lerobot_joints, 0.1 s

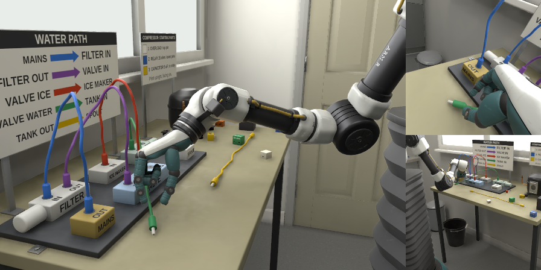R joints 7 23 102 43 -61 5, 510 -264 55, 12 38 -92, 98 7 16, 12, tips 15 28 125, 15 66 126, 6 44 74, -10 40 66, -21 39 59. Torso joints 419. Base. Camera 547 388 353, -19 -95 -26, -98 20 0
{"j1.pos": 7.1, "j2.pos": 23.4, "j3.pos": 102.4, "j4.pos": 43.2, "j5.pos": -60.9, "j6.pos": 4.9, "grip.pos": 13, "thumb_x.pos": 15.4, "thumb_y.pos": 27.7, "thumb_z.pos": 124.6, "index_x.pos": 15.2, "index_y.pos": 66.3, "index_z.pos": 125.6, "middle_x.pos": 6.2, "middle_y.pos": 43.6, "middle_z.pos": 74.2, "ring_x.pos": -10.0, "ring_y.pos": 40.4, "ring_z.pos": 66.1, "little_x.pos": -21.2, "little_y.pos": 39.5, "little_z.pos": 59.1, "t1.pos": 418.9, "forward.pos": 0.0, "left.pos": 0.0, "turn_left.pos": 0.0}

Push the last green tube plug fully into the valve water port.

{"j1.pos": 7.0, "j2.pos": 21.3, "j3.pos": 100.0, "j4.pos": 42.8, "j5.pos": -59.1, "j6.pos": 2.8, "grip.pos": 13, "thumb_x.pos": 15.5, "thumb_y.pos": 27.8, "thumb_z.pos": 124.7, "index_x.pos": 15.1, "index_y.pos": 66.0, "index_z.pos": 125.5, "middle_x.pos": 6.0, "middle_y.pos": 43.7, "middle_z.pos": 74.5, "ring_x.pos": -10.1, "ring_y.pos": 40.5, "ring_z.pos": 65.7, "little_x.pos": -21.0, "little_y.pos": 39.5, "little_z.pos": 59.2, "t1.pos": 418.9, "forward.pos": 0.0, "left.pos": -0.1, "turn_left.pos": 0.0}
